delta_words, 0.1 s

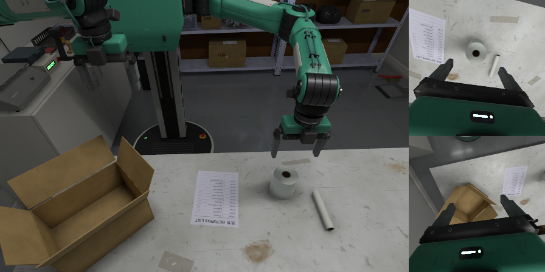R -243 312 528, 0 100 0, 100 0 1, 110. L 244 504 458, -1 100 0, 100 1 1, 110. Camera 698, -2 69 73, 100 3 0

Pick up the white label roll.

R right 0 tipaway 0 L down 9 away 1
